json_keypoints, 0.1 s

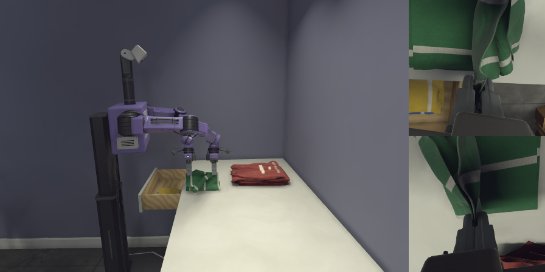R 514 -13 892, -3 -16 -99, 14 98 -16, 5. L 363 10 892, -3 -23 -97, -14 -96 24, 11. Base. Camera 282 -1547 1456, 11 97 -21, 99 -12 -3
{"right": {"points": [516.9, 6.0, 1011.0, 511.8, -24.7, 894.4, 515.3, -0.8, 890.5]}, "left": {"points": [366.4, 38.6, 1009.1, 360.5, -4.3, 896.1, 364.8, 25.2, 888.9]}, "base": [0.0, 0.0, 0.000]}

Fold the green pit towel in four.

{"right": {"points": [517.2, 8.1, 1008.9, 512.6, -22.3, 892.3, 515.8, 0.0, 888.6]}, "left": {"points": [367.4, 41.8, 1006.8, 361.7, 0.6, 893.5, 365.3, 25.2, 887.3]}}
